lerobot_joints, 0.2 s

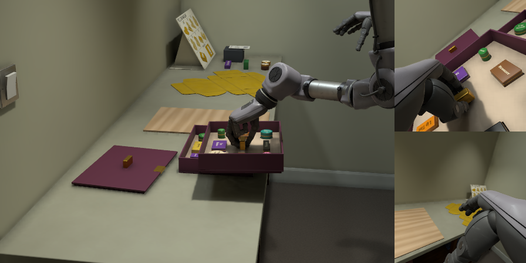R joints -18 10 137 20 -55 21, 431 -227 333, 38 42 -82, 92 -14 36, 96, tips 15 -12 123, 26 105 124, 5 106 125, -16 106 122, -40 102 103. L joints -23 -3 106 -32 -59 54, 324 329 110, -1 0 -100, -71 -71 0, 9, tips 15 -36 123, 22 -60 125, 5 -59 125, -12 -42 56, -28 -39 51. Torso joints 648. Base. Camera -813 1324 676, 76 -56 -33, -59 -81 0
{"right_j1.pos": -18.0, "right_j2.pos": 10.3, "right_j3.pos": 136.9, "right_j4.pos": 19.9, "right_j5.pos": -55.0, "right_j6.pos": 20.8, "right_grip.pos": 100, "right_thumb_x.pos": 15.0, "right_thumb_y.pos": -12.1, "right_thumb_z.pos": 123.1, "right_index_x.pos": 25.9, "right_index_y.pos": 105.4, "right_index_z.pos": 124.4, "right_middle_x.pos": 5.0, "right_middle_y.pos": 106.3, "right_middle_z.pos": 125.3, "right_ring_x.pos": -16.1, "right_ring_y.pos": 106.2, "right_ring_z.pos": 121.7, "right_little_x.pos": -39.7, "right_little_y.pos": 102.0, "right_little_z.pos": 103.2, "left_j1.pos": -22.6, "left_j2.pos": -2.5, "left_j3.pos": 105.7, "left_j4.pos": -32.1, "left_j5.pos": -58.8, "left_j6.pos": 54.4, "left_grip.pos": 9, "left_thumb_x.pos": 15.3, "left_thumb_y.pos": -36.0, "left_thumb_z.pos": 123.2, "left_index_x.pos": 21.6, "left_index_y.pos": -60.0, "left_index_z.pos": 125.1, "left_middle_x.pos": 5.0, "left_middle_y.pos": -59.4, "left_middle_z.pos": 124.8, "left_ring_x.pos": -11.7, "left_ring_y.pos": -41.8, "left_ring_z.pos": 55.8, "left_little_x.pos": -27.6, "left_little_y.pos": -39.3, "left_little_z.pos": 51.2, "t1.pos": 648.3, "forward.pos": 0.0, "left.pos": 0.0, "turn_left.pos": 0.0}

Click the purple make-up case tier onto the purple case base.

{"right_j1.pos": -18.0, "right_j2.pos": 10.3, "right_j3.pos": 136.8, "right_j4.pos": 19.9, "right_j5.pos": -55.0, "right_j6.pos": 20.8, "right_grip.pos": 100, "right_thumb_x.pos": 15.0, "right_thumb_y.pos": -12.0, "right_thumb_z.pos": 123.1, "right_index_x.pos": 25.9, "right_index_y.pos": 105.4, "right_index_z.pos": 124.4, "right_middle_x.pos": 5.0, "right_middle_y.pos": 106.3, "right_middle_z.pos": 125.3, "right_ring_x.pos": -16.1, "right_ring_y.pos": 106.2, "right_ring_z.pos": 121.8, "right_little_x.pos": -39.7, "right_little_y.pos": 102.0, "right_little_z.pos": 103.2, "left_j1.pos": -22.5, "left_j2.pos": -2.5, "left_j3.pos": 106.1, "left_j4.pos": -31.9, "left_j5.pos": -59.0, "left_j6.pos": 54.2, "left_grip.pos": 0, "left_thumb_x.pos": 19.0, "left_thumb_y.pos": -67.1, "left_thumb_z.pos": 107.4, "left_index_x.pos": 20.6, "left_index_y.pos": -43.6, "left_index_z.pos": 118.6, "left_middle_x.pos": 5.0, "left_middle_y.pos": -42.7, "left_middle_z.pos": 115.9, "left_ring_x.pos": -11.5, "left_ring_y.pos": -41.8, "left_ring_z.pos": 55.7, "left_little_x.pos": -27.3, "left_little_y.pos": -39.3, "left_little_z.pos": 51.2, "t1.pos": 648.5, "forward.pos": 0.5, "left.pos": -0.5, "turn_left.pos": 0.0}
